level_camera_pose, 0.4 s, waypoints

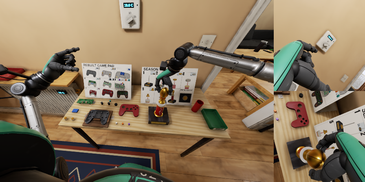R 150 355 359, 22 92 -31, -57 38 73, 53, tips 15 13 125, 23 81 126, 7 81 125, -10 40 66, -21 39 60. L -266 175 385, 98 -8 20, 22 37 -90, 72, tips 15 12 123, 15 -105 124, 6 -43 75, -10 -40 66, -22 -39 60. Base. Camera 626, -1 70 72, 100 1 0
R537589340522592469443538573053t500500500i500500500m500500500r500500500l500500500 L433544346598492520522537410072t500500500i500500500m500500500r500500500l500500500 B500500500

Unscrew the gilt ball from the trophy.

R538589339487592463531540587053m500501500 Li500500501m500499501
